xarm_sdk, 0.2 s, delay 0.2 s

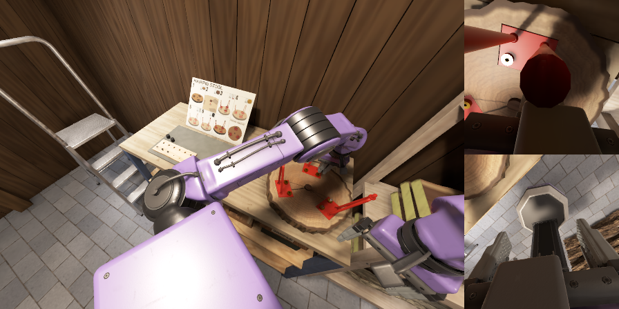R 356 -44 277, 0 0 -100, 0 -100 0, 94. L 651 195 95, 6 5 -100, 56 -83 0, 9. Base. Head 58 49. Camera 91 66 665, 35 56 -75, 85 -53 0
right.set_servo_cartesian([356.1, -44.2, 276.9, -180.0, 0.0, -0.1])
right.set_gripper_position(850)
left.set_servo_cartesian([651.0, 194.7, 95.4, -179.7, -4.2, 34.3])
left.set_gripper_position(86)
base.move(0.0, 0.0, 0.0)
head.move(58.1, 48.9)

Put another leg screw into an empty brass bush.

right.set_servo_cartesian([356.1, -43.6, 276.9, -180.0, 0.0, -0.1])
left.set_servo_cartesian([653.4, 198.6, 80.6, -179.7, -4.1, 34.4])
left.set_gripper_position(45)
